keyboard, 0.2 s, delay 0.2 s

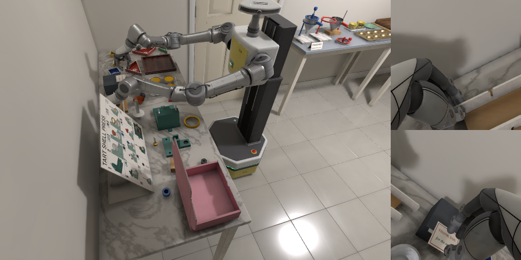R -420 719 1209, -2 100 8, -96 0 -26, 18, tips 16 34 134, 25 67 135, 6 68 135, -11 44 71. L -444 839 949, -7 97 25, 97 0 26, 0, tips 18 -45 134, 25 -60 135, 7 -59 135, -11 -44 67. Base. Camera 1680, 2 73 69, 100 -3 0

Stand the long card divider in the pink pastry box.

L> r16 ring 0 -1 -1
